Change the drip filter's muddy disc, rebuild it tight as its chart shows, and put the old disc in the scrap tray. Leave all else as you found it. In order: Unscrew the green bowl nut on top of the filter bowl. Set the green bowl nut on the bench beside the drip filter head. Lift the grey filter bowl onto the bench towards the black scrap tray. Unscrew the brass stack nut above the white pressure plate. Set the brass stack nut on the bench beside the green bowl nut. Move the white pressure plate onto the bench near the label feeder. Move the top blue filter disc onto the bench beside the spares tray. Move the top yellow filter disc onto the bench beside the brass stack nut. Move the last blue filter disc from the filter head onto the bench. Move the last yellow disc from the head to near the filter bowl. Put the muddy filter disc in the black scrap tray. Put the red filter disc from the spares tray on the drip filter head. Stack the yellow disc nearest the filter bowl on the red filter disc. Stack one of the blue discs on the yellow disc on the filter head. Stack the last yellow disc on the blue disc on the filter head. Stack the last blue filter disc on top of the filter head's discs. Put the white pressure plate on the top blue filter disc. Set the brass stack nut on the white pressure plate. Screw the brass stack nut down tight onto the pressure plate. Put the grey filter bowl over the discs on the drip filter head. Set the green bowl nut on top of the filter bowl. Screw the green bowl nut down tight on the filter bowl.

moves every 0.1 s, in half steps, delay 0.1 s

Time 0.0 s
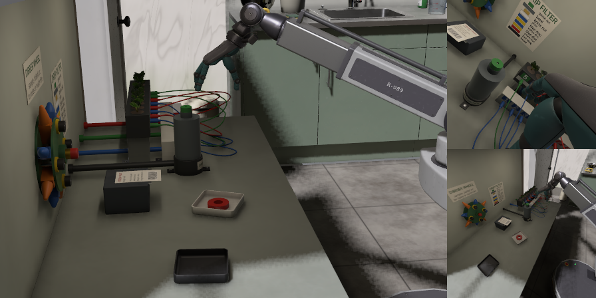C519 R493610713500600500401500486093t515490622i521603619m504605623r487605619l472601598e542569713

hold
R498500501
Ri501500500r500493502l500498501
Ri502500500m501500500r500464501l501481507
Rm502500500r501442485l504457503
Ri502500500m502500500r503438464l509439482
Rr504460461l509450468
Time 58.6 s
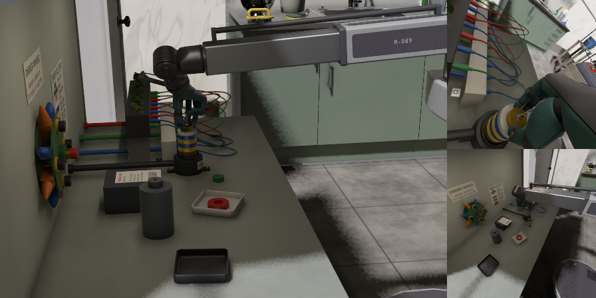C519 R472630687500600500549500587025t515525622i524565623m507565623r492530572l484531564e486578663

R498498501500468500500t503526490i498486496m499485494r500499496l500499496
R498500501500440500500r500499496
R498500501500414500500r500499496
R498498501500398500500r500500496l500501499
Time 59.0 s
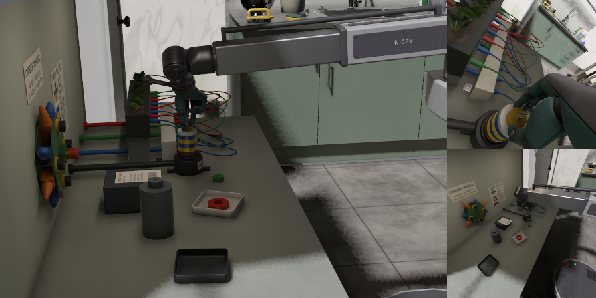C519 R472630687500600500518500598024t515525622i524565623m506564623r492528568l483530559e493578662

R497498499498394501500
R499500498498392501500
R499500498499392503500i497486496r499500497l501501499
R499500498499394503500
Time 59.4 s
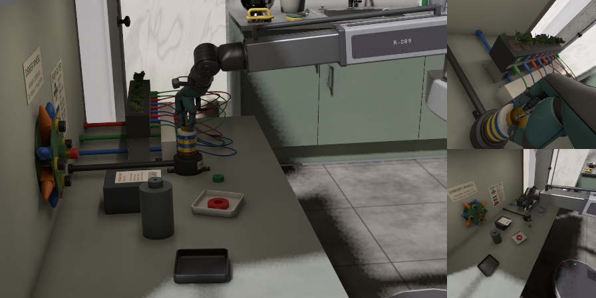C519 R472630687501600500442501582024t515526622i525565623m507565623r492528566l483531558e513578666

R501500497498394501500
R502500499498392501500
R502498499498392501500
R502498499498394501500
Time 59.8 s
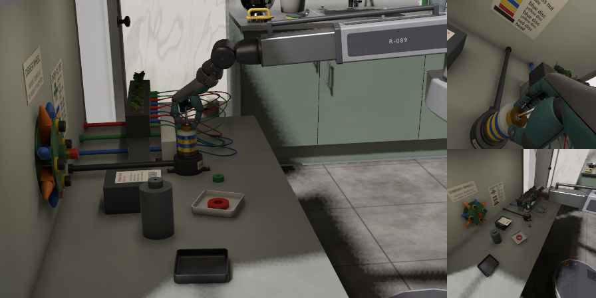C519 R472630687501600501401500515024t516526621i524566623m506565623r492528564l483531556e524577682

R502500499497394499500
R502498499497394499500
R502498499495392498500
R502498499496392497500
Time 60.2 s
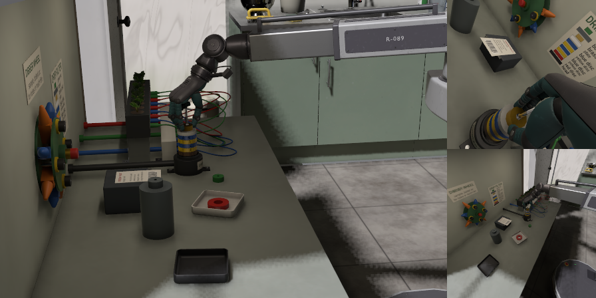C519 R471630687499600502420501440024t516526621i524566623m506565623r492528564l483531556e518577699

R502498499496392497500
R503498501496398497500t501513496i499492498m499492497r500500499l500500501
R503498501499406498500t501500500i500501500m500501500r500501500l500500501
R503498501499440498500t500499500r499500500l501500500
